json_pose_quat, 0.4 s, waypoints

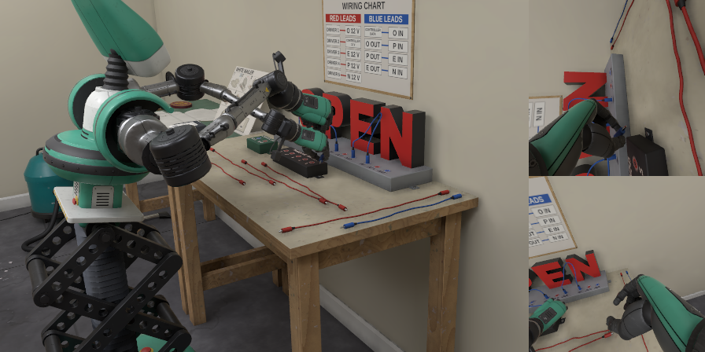R 517 -284 251, 36 60 -72, 86 -51 0, 11, tips 15 28 124, 16 66 125, 6 43 74, -10 40 66, -22 39 59. L 683 -34 69, 53 46 -71, -68 73 -4, 0, tips 15 -37 124, 16 -59 125, 7 -45 63, -10 -43 56, -22 -42 51. Base. Camera -224 -1492 578, 41 86 -31, 89 -45 -6
{"right": {"position": [0.517, -0.284, 0.251], "rotation": [0.186, -0.806, -0.456, -0.328], "gripper": 0.011, "thumb": [0.015, 0.028, 0.124], "index": [0.016, 0.066, 0.125], "middle": [0.006, 0.043, 0.074], "ring": [-0.010, 0.040, 0.066], "little": [-0.022, 0.039, 0.059]}, "left": {"position": [0.683, -0.034, 0.069], "rotation": [0.361, -0.346, 0.857, 0.122], "gripper": 0.000, "thumb": [0.015, -0.037, 0.124], "index": [0.016, -0.059, 0.125], "middle": [0.007, -0.045, 0.063], "ring": [-0.010, -0.043, 0.056], "little": [-0.022, -0.042, 0.051]}, "base": [0.000, 0.000, 0.000]}

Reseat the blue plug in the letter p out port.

{"right": {"gripper": 0.012, "index": [0.015, 0.065, 0.125], "little": [-0.021, 0.039, 0.060]}, "left": {"position": [0.649, -0.087, 0.032], "rotation": [0.360, -0.351, 0.855, 0.125], "thumb": [0.017, -0.051, 0.120], "index": [0.019, -0.045, 0.121], "little": [-0.022, -0.042, 0.050]}}
